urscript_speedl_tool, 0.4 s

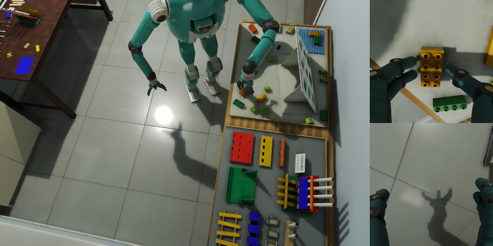R -435 1964 1175, -1 100 0, 95 1 32, 126, tips 0 -75 146, 12 74 147, -12 74 147. L 218 1495 872, 0 100 0, 61 0 -79, 43, tips 0 31 145, 12 -30 146, -12 -29 146. Base. Camera 2304, -9 91 41, 99 10 0

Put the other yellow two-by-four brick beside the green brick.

speedl(in_tool([0.000, 0.000, 0.000, 0.00, 0.00, 0.00]), a=5) # right
rq_move(0) # right
set_thumb([0.000, 0.000, 0.000]) # right
set_index([0.000, 0.000, 0.000]) # right
set_middle([0.000, 0.000, 0.000]) # right
speedl(in_tool([-0.001, 0.000, 0.002, 0.00, 0.00, 0.00]), a=5) # left
rq_move(185) # left
set_thumb([0.000, -0.013, 0.001]) # left
set_index([0.000, 0.011, 0.000]) # left
set_middle([0.000, 0.011, 0.000]) # left
set_base([0.000, 0.000, 0.000])
